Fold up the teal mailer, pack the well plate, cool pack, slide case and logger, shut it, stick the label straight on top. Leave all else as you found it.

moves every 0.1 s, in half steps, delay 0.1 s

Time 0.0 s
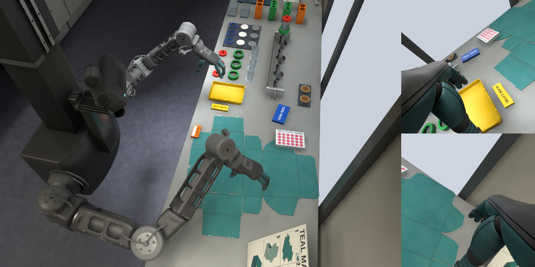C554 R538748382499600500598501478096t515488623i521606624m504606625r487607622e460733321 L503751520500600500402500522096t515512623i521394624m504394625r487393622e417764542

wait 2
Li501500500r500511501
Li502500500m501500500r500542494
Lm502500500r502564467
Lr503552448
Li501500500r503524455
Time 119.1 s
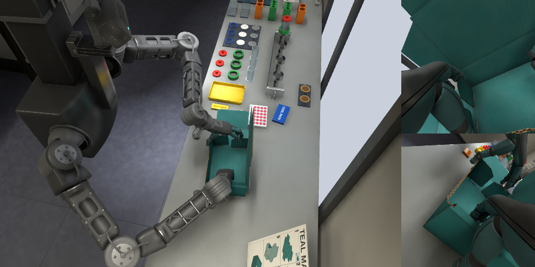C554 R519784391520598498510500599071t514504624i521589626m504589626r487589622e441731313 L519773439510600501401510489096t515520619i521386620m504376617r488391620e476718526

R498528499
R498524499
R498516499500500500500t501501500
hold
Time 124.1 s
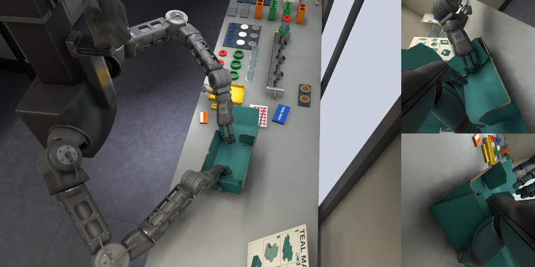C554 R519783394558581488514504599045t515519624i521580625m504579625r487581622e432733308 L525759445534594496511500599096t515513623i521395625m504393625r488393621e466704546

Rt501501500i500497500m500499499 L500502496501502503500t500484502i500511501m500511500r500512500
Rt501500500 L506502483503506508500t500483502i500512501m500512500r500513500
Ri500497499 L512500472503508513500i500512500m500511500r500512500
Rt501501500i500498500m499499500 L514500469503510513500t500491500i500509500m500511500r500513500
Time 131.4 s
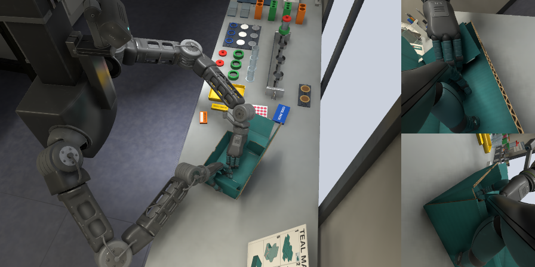C554 R517783396554581476536504593053t515514624i522584626m504581626r487575622e431741313 L530788426508600496534501594042t515480624i521422625m504426625r488425621e481719515

L499508502t501490498i500506499m500503499
Rt499505500i499494500m500498500 L499480502e503482506
Rt499504500i499495500 L499446502t501494499e504470513
Rt499503500i499496500 L504420502t499508502i500500501m500497501e505460516
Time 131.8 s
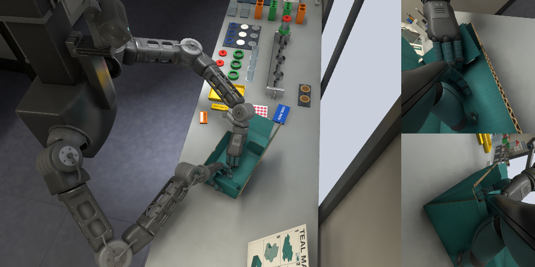C554 R517783396554581476536504593053t515514624i522583625m504580625r487575622e431741313 L530785426508600496534501594029t516472622i521427624m504428625r488425621e481718516

L502420501m500497501e507460513
L499424502
Rt500503500 L495444504500498500500t500503500
Ri500496500 L498474504
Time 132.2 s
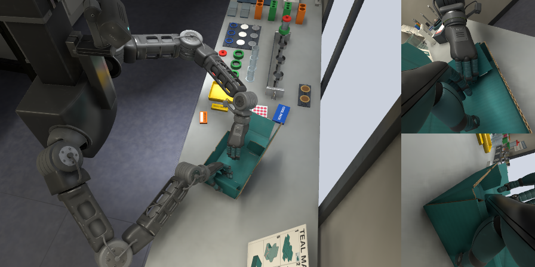C554 R517783396554581476536504593053t515514624i521583625m504580626r487575622e431741313 L530768427509600497534500594039t515480625i521425626m504426625r488425621e482710519

hold
hold
R501500498 L500490500
L499482502501498498500
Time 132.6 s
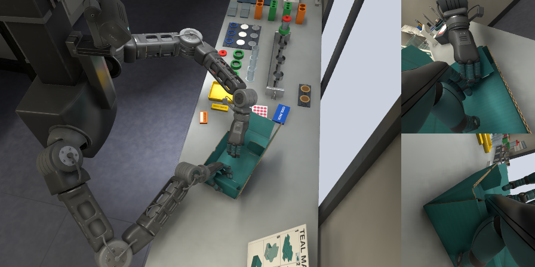C554 R517783396554581476536504593053t515514625i522583626m504580626r487575622e431741313 L530766427508600497533500594040t515481624i521426626m504426625r488425621e482709520

R498500499500496500500 L492478512499494493500
R493500501500490500500 L481482524498492490500
R490500502500488500500i499496500 L474488534497490489500
R489500503502486501500 L472492537497488487500
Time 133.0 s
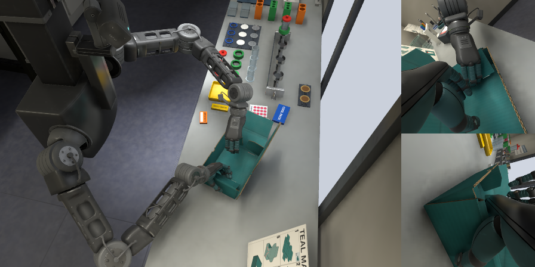C554 R516783396555581478532504595053t515513625i522583626m504580626r487575622e431740312 L527762431514599497529499596040t515481624i521425626m504426625r488425621e480707526

R492500503502486501500 L472494537497486487500
R492500503500486500500i499495500 L473494535496488487500
R492500503500486500500t499504500 L473494535496488487500
R492500503500488500500 L472494537497488487500
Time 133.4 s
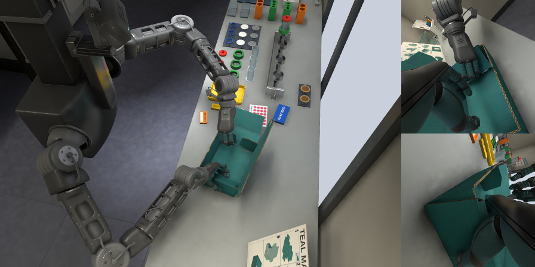C554 R515783397557581484522504597053t515513625i521583626m504580626r487575622e430737310 L522761439524597496519499598040t515481624i521426626m504426625r488425621e473705538

R493500501500488500500t499505499m501497499 L472494537497488487500e460482547
R493498501500488500500i500495499 L474496534497488487500
R495500502500492500500 L485496521497492492500
R497500501m500499500
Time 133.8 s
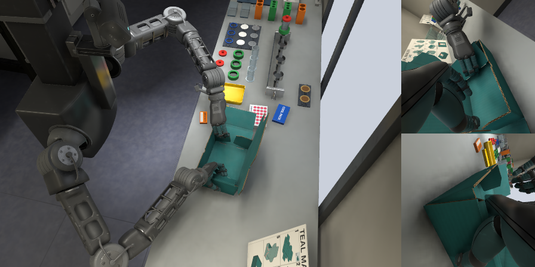C554 R513783397558581488514504599052t515513624i521583626m504579625r487575622e430735308 L517760446534594497510500599040t515481624i521426626m504426625r488425621e464702549

Rt500504500
Ri499496500
Rt500503500i499497500
hold
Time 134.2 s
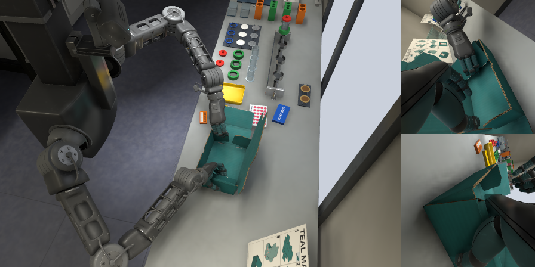C554 R513783397558581489513504599053t515514624i521583625m504579625r487575622e430735308 L517759446534594496510500600040t515481624i521426626m504426625r488425621e463702550

Rm500499500
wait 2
R499500497503498499500t501511499i500491499m500495499r500499500
R499498493504496500500t502524496i499484498m501491498r500497499
R497498492506496501500t503537490i499476496m501488497r500495499 L501500498
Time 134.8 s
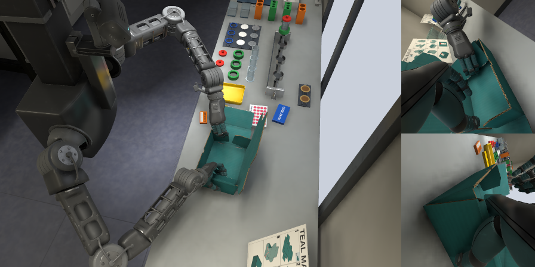C554 R513783397558581490512503599051t515514624i521583625m504579625r487574622e430735307 L517759447534594497510500600040t515481624i521426626m504426625r488425621e463702550

R499498493507496499500t503538489i499475496m501488497
R499500493505496498500i499474495m500487497r500497500
R499500493504496500500r500501501
R498498495504498500500r500504501
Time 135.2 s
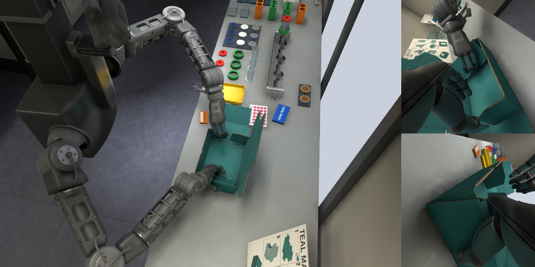C554 R513783395558581496509499600045t514519624i522581625m504578625r487570621e428732305 L517760446534594497510500600040t515481624i521426626m504426625r488425621e463702550

R499498493505498498500t504535489
R499498493505498498500
R499500493504496500500r500497499
R498500495504496500500r500495499
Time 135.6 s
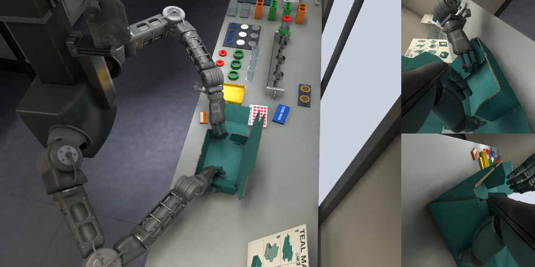C554 R512782394559581499507496600045t514519624i522581625m504578625r487573622e427731303 L517760446534594496510500600040t515481624i521426626m504426625r488425621e463702550

R501500494
R500502496r500501500
R499502497r500504501
R499500497
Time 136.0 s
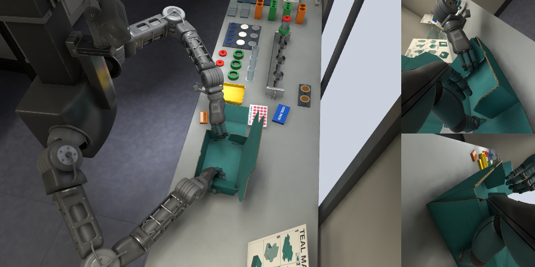C554 R512783393559581501506495600045t514519624i522581625m504578625r487571621e426730302 L517759446534594497510500600040t515481624i521426626m504426625r488425621e463702550

R499500497498502499500t505535489r500501500
R501502498496504500500r500498499
R502504501493504501500
R502502501493506501500
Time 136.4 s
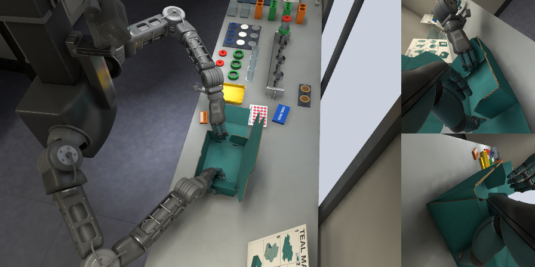C554 R512783392559581497508498600045t514519624i522581625m504578625r487571621e427731303 L517759446534594497510500600040t515481624i521426626m504426625r488425621e463702550

R500502500493506501500
R500502500496504500500
R500502500497504501500
R500502500497504501500
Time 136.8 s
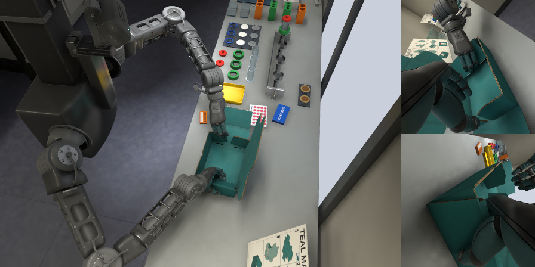C554 R512784392558581492511502599045t514519624i522581625m504578625r487570621e427732304 L517759446534594497510500600040t515481624i521426626m504426625r488425621e463702550

R500502500497502501500
hold
hold
R499502497500500500500t503518496i499487498m501493499 L512496463502506510500
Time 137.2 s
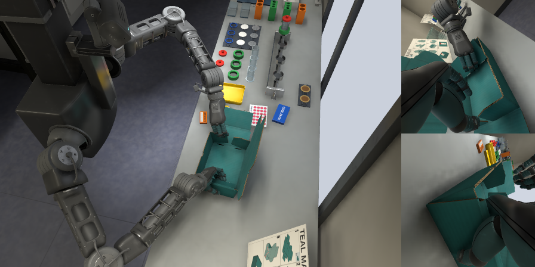C554 R512784392558581490513504599045t514519624i522581625m504578625r487570621e428733305 L517759446534594497510500600040t515481624i521426626m504426625r488425621e463702550

Rt500499500i500499500m500499500 L521494428503510520500
Rt500498500i500502500m500502500r500502500 L527490408504512522500
Rt500497500i500504500m500504500r500505500 L526492410506514523500
Rt500498500m500504500r500505500 L525494412506514523500
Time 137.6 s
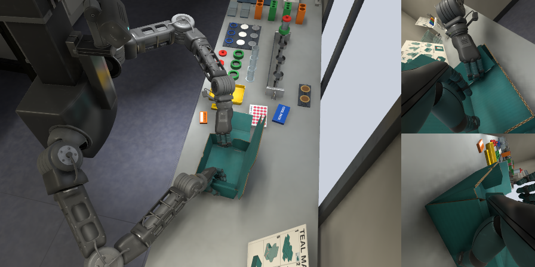C554 R513784392558581489513504599051t514516624i522584625m504580625r487571621e428733305 L521758432521598497517499598040t515481624i521426626m504426625r488425621e474703538

L525494412504512522500e553502392
Rt501499500m500502500 L522496414503510520500
Rt501499500 L516498421502510517500
L505506429503506511500
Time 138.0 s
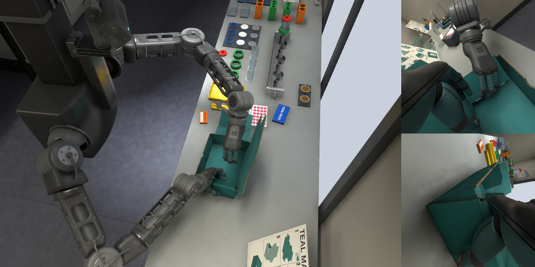C554 R512784392558581490513504599056t514514624i522586625m503583625r487576621e427733304 L525757413504600499526500596040t515481624i521426626m504426625r488425621e485705515

L495512436502502505500
Rt501500500i499495500m501498500r500506501 L487516442e508502450
Rt501504500i499498500m501499500r500504501 L485518443
Rt501509500i499496500m500498500 L485516443
